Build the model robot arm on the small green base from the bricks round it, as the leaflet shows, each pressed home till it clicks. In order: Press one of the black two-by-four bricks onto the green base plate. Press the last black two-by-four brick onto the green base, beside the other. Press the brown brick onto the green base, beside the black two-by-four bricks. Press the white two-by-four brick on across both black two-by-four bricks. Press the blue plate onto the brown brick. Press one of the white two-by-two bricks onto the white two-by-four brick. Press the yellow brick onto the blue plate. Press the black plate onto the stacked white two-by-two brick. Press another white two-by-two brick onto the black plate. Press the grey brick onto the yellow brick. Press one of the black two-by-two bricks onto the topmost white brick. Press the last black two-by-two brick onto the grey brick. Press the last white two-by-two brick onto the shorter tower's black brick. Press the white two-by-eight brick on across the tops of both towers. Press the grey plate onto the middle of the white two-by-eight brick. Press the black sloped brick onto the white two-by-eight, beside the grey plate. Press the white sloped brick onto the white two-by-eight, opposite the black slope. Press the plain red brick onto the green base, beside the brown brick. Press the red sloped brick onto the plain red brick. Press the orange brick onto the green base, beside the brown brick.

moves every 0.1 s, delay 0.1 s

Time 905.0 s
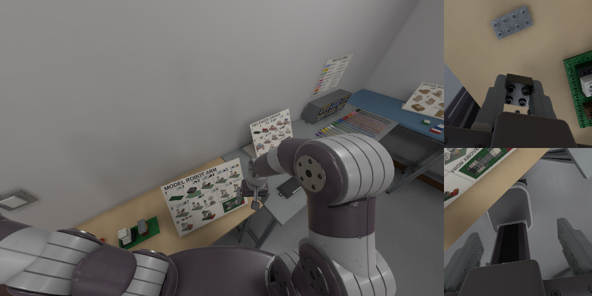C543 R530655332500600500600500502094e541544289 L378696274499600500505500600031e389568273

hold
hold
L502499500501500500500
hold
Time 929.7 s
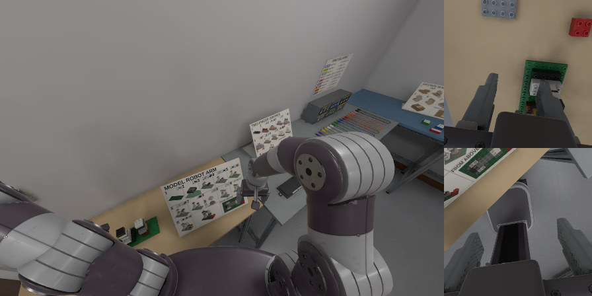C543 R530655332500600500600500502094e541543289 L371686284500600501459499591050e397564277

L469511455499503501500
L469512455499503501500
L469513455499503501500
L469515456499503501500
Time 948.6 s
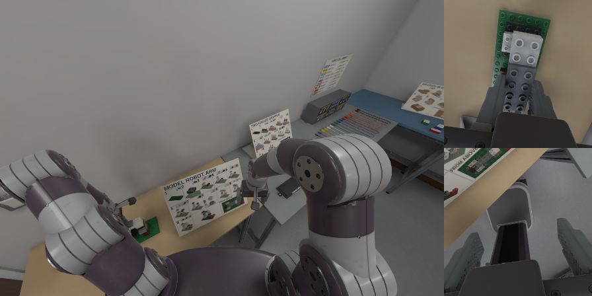C543 R529656332499600500600501502094e540544290 L385688316499600500451500587031e405566300

L501500499
L501499499
hold
hold
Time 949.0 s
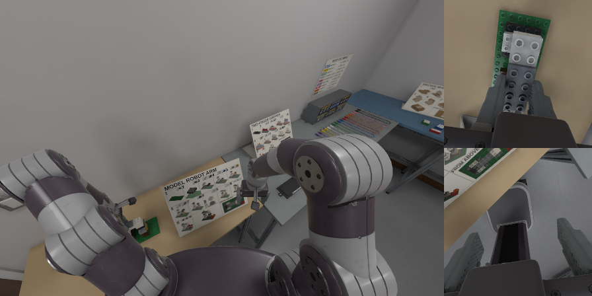C543 R530655332500600500600500502094e541544289 L386688315499600499451500587031e407565299

L501499499500500500519
hold
hold
hold
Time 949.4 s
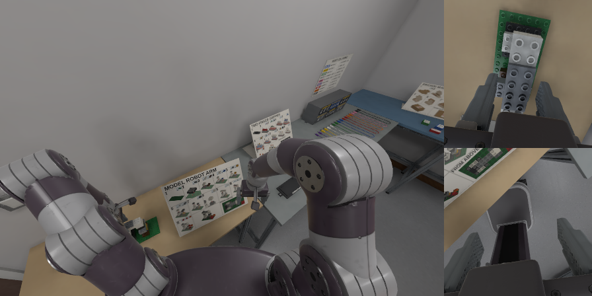C543 R530655332500600500600500502094e541544289 L386688315499600499451500587050e407565299

L501497499
L501489499
L500480498
L492479495500503500500
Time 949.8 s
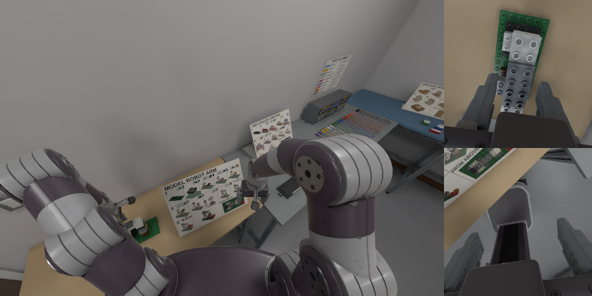C543 R530655332500600500600500502094e541544289 L386684315499600499451500587050e409562298

L482484492500507501500
L468494487500513502500
L456501482499516503500
L450507480499518503500
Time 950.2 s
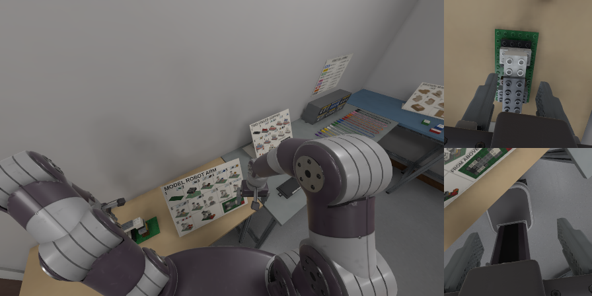C543 R530655332500600500600500502094e541544289 L373680310497600499466500594050e404562292

L447511479499518503500
L448514479499518504500
L449515479499518504500
L450516480500518504500
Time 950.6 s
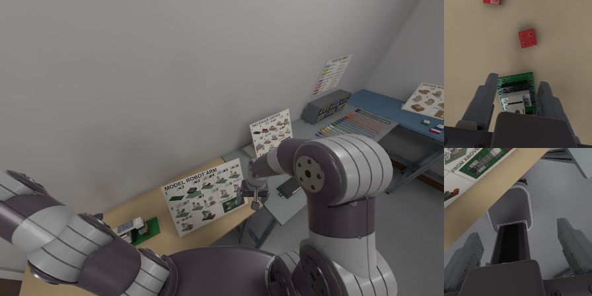C543 R530655332500600500600500502094e541544289 L352686301494600499492500600050e393571287

L450517481500518504500
L450519481500518505500
L450522481501518505500
L452524481501518504500
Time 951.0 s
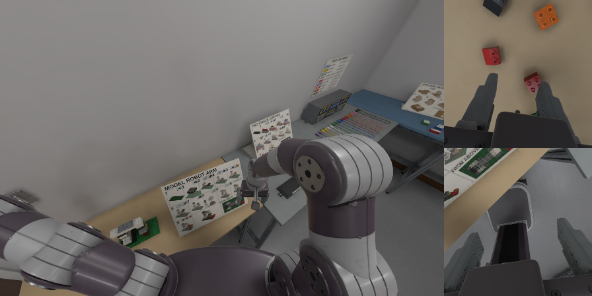C543 R530655332500600500600500502094e541544289 L333693294490599502515500599050e385581282

L454526482501518504500
L459528484501518505500
L465528487501518505500
L477524492501514504500
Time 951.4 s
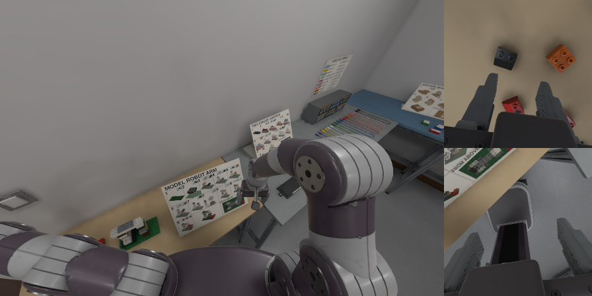C543 R530655332500600500600500502094e541544289 L314706286487599507543499590050e375604275

L488519496501510503500
L496511499501506502500
hold
hold
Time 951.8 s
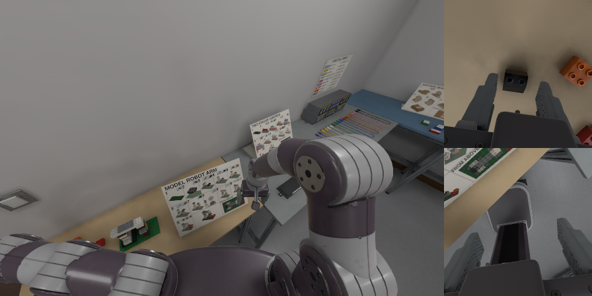C543 R530655332500600500600500502094e541544289 L310712285486598510552499585050e374612273

hold
L501504498
L501510496
L501512496
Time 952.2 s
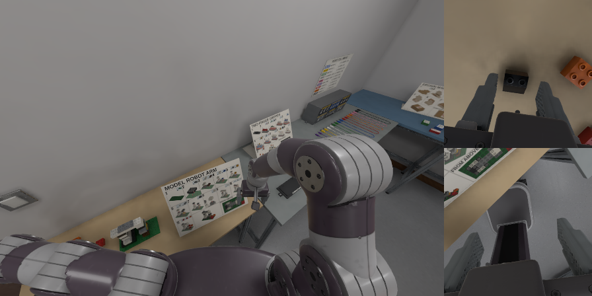C543 R530655332500600500600500502094e541544289 L310714284485598510552499585050e374614273

L500511498
L501507499
L501503500
hold
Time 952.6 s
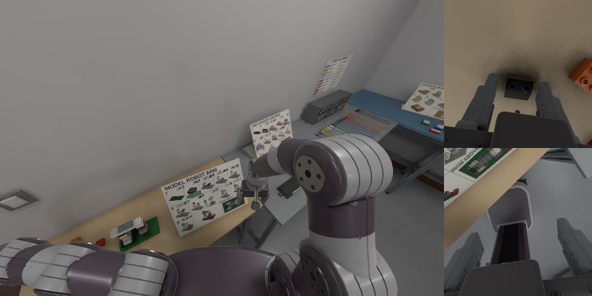C543 R530655332500600500600500502094e541544289 L310717284485598510552499585050e374618273

hold
L501499500500500501473
hold
hold
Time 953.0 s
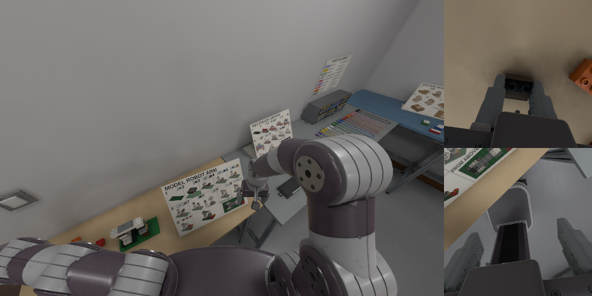C543 R530655332500600500600500502094e541544289 L310718284485598510552500585031e374617273

hold
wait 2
L502489499500500500490
L503480500500501500500
L505474502500507500500
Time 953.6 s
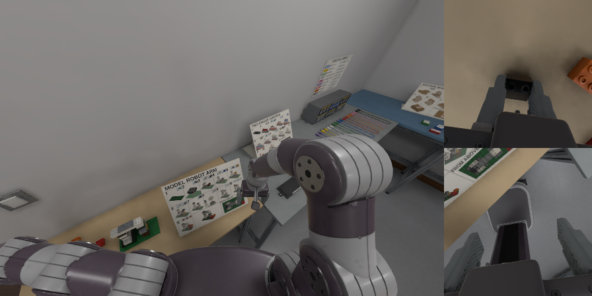C543 R530655332500600500600500502094e542544289 L311714284484598510552500585031e374613273

L509474503500515499500
L512474504500519500500
L515476505500520500500
L518479507500520499500
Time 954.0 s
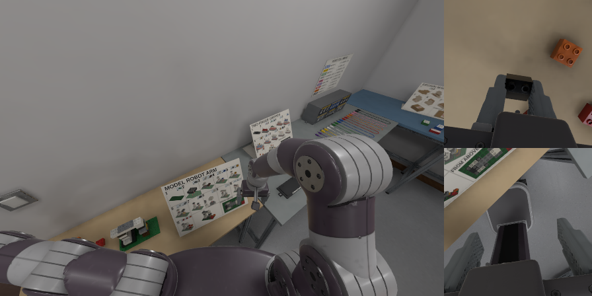C543 R530655332500600500600500502094e541544289 L315704286487598513571500570031e375602273

L519480507500520499500
L521482508500520500500
L522482508500520500500
L523484508500520499500
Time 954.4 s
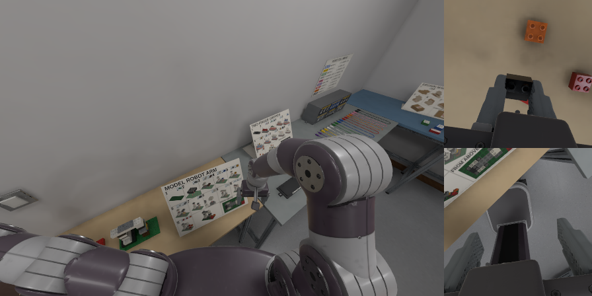C543 R530655332500600500600500502094e541544289 L323696289491598516588501547031e378591274

L523484508500520499500
L524486509500520500500
L524486509500520500500
L525487509500520500500
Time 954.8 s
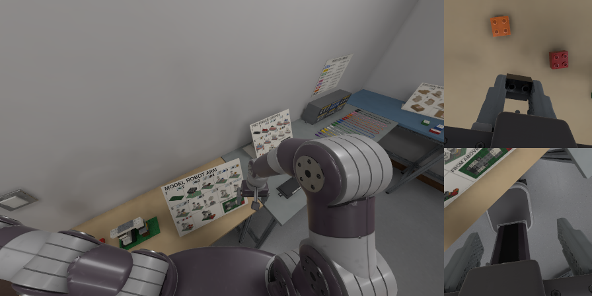C543 R530655332500600500600500502094e541544289 L332691293496598518598501520031e382583275

L525488508500520499500
L525489508500519499500
L526489509500520500500
L526490509500520500500
